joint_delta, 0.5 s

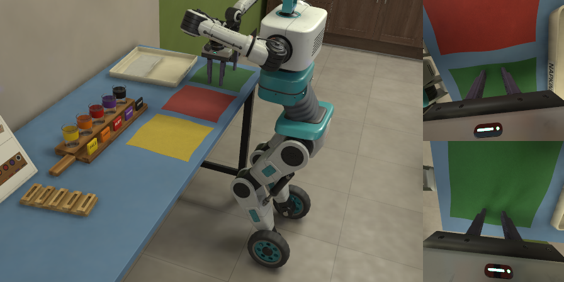R joints 116 40 -124 122 -81 66 -19, 371 -170 13, 0 0 -100, 100 5 0, 44. L joints 108 14 -112 110 102 -68 2, 362 19 13, 0 0 -100, 100 5 0, 44. Torso joints 285. Base. Camera -395 1803 961, 33 -77 -55, -91 -42 4

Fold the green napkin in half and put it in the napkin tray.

R498499498500496498505492 L498499498500497502501491 T499 B500500500
